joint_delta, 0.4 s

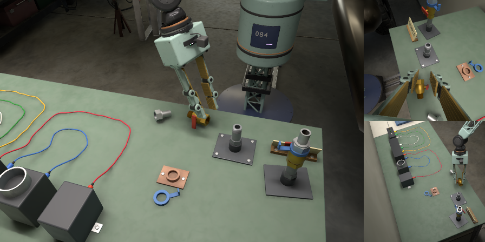R joints 18 43 108 43 36 63, 790 -111 105, 16 37 -92, 89 -46 -3, 41. Torso joints 144. Base. Camera 1398 53 680, -65 -26 -71, -32 95 -6

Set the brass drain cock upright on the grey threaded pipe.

R628553482596649235500
